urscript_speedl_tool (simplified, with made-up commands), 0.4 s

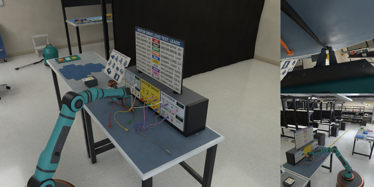R -294 1047 1913, -69 58 44, -54 0 -84, 11. Camera 1070, -1 46 89, 100 2 0

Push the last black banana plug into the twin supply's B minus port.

speedl(in_tool([-0.173, 0.002, -0.133, 0.37, -0.01, 0.25]), a=5)
rq_move(255)
